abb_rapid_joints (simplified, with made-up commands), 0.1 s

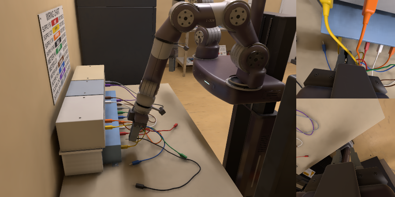R joints 68 25 17 128 -165 -20 126, 170 -413 962, 3 17 -98, -48 -86 -16, 30. L joints -8 31 49 84 77 -3 -70, 475 142 867, 29 1 -96, 0 -100 -1, 11. Torso joints 780. Base. Camera 551 933 1415, -15 -89 -43, -99 16 1
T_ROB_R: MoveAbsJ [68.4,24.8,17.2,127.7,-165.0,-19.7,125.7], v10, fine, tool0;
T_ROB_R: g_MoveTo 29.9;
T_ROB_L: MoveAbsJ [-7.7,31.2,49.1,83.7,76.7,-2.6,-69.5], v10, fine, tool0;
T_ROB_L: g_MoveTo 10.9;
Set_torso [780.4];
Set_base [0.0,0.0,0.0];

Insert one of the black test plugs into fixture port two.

T_ROB_R: MoveAbsJ [68.5,24.8,17.2,127.6,-165.0,-19.7,125.6], v10, fine, tool0;
T_ROB_L: MoveAbsJ [-9.7,33.4,48.9,81.7,77.3,-3.0,-68.3], v150, fine, tool0;
T_ROB_L: g_MoveTo 0.0;
Set_base [0.2,0.0,0.0];
